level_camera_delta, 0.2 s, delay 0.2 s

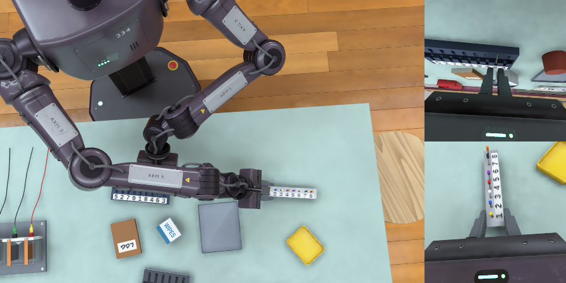R 180 1312 59, 66 75 -4, -6 0 -100, 30. L -152 1290 67, -7 70 -71, 100 1 -9, 7. Base. Camera 1332, 1 99 16, 100 -1 0

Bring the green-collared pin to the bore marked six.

R500500500500500499472 L500513501500499499501 B500500500
